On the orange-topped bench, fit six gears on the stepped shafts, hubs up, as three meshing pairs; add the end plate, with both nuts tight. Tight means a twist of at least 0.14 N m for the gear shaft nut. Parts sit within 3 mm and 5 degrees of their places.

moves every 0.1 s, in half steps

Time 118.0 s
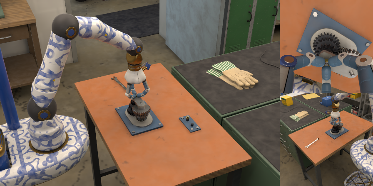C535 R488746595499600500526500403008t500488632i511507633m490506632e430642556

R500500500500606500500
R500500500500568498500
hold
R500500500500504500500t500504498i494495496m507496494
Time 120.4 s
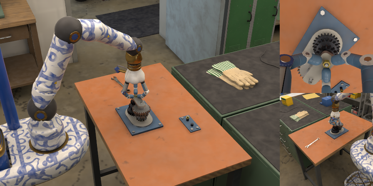C535 R488746596500600500582500558020t500482633i516509633m485509632e433643550

R500500500500386500500
R500500500500388500500
R500500500498386500500e516506479
R500500500498386500500
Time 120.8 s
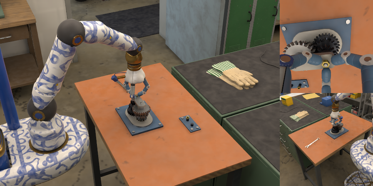C535 R488747596500600500512500599020t500482633i516509633m485509632e436644547

R500500500500386500500
R500498502500386500500
R500500500500386500500
R500500500498388500500
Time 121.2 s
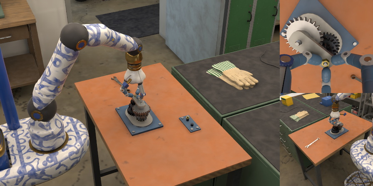C535 R488746596500600500435500576020t500482633i516509633m485509632e439645542

R500500500498388500500e525514470
R500500500500386500500
R500500498500386502500
R500500500500386500500
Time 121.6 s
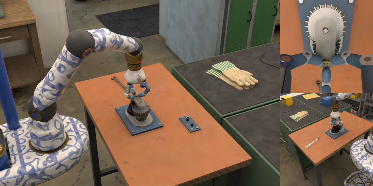C535 R487746596500600500400500502020t500482633i516509633m485509632e444649536

R500500502500394500500
R500500500500434500500
R500500500500476500500
hold
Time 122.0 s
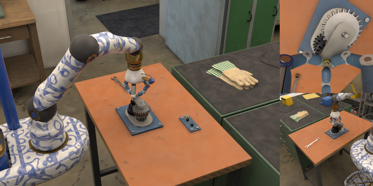C535 R488746596500600500407500463020t500482633i516509633m485509632e448651532

R500500500500500500500
Rt500503500i497498500m502499501
R500500500500504500500t500505500i495497500m504498501
R500500500500506500500t500505500m505498500
R498498500500508500500t500505499i495497499m505497499
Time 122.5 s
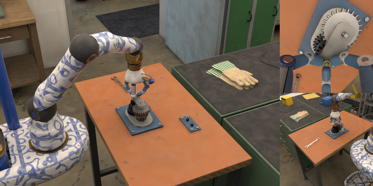C535 R488746596500600500406500465012t500486633i513507633m488507633e448651533

R500498500500510500500t500500499i500500499m505497499
R500500500500524500500m505497500
R500500500500544500500t500502499i497498498m502499499
R500500500500574500500t500504498i493496496m503498496
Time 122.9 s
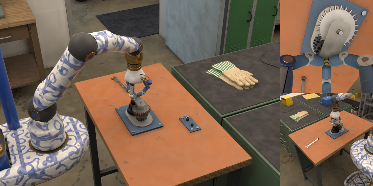C535 R487746596500600500402500483010t500486633i513507633m491506634e446650534

R500500498500598500500t500506497i491495495m505496494
R500500500500610500500t500506497i491495495m506496495
R498500500500614500500t500507497m507496495
R498498500500614500500t500507496
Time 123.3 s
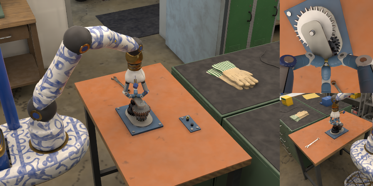C535 R488746596500600500417500556008t500487633i511506632m490505632e441646540

R498500500500614500500
R498500500500614500500t500506496m508496494
R498500500500614500500
R498500500500614500500e487494515
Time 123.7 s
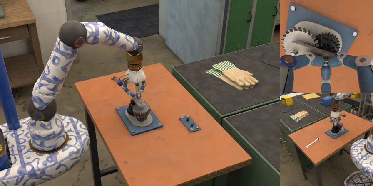C535 R488746596500600500486500599008t500487633i510506632m490505632e437644546

R498500500500612500500
R498500500500612500500
R496500500500614500500
R496500500500614498500
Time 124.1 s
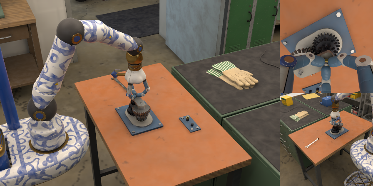C535 R488746595500600500564501577008t500488632i510507632m490505632e435643549

R496500500500614498500
R496500500502614500500i495494495m509495493
R498500500502614500500
R498500500500614500500
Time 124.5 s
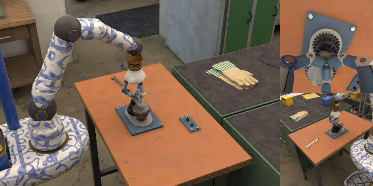C535 R488746595500600500600500504008t500488632i510507633m490506632e432642552

R496500500500612500500
R498500500500612500500
R498500500500614500500
R498500500500614500500
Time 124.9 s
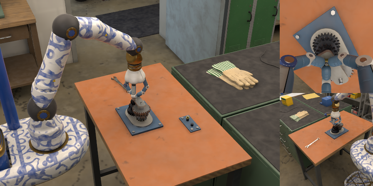C535 R488746595500600500571500429008t500488632i511506633m490506632e430642555

R498500500500614500500
R498500500500614500500e495500506
R498500500500606500500
R498500500500568500500
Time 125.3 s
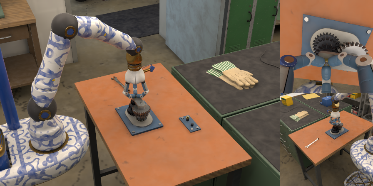C535 R488746595500600500497500400008t500488632i511506633m491505632e429642557

hold
Rt500505497i494495496m507497495
Rm508496495
Ri495496497m506497496
R500500500500498500500t500501499i498499499m502499499
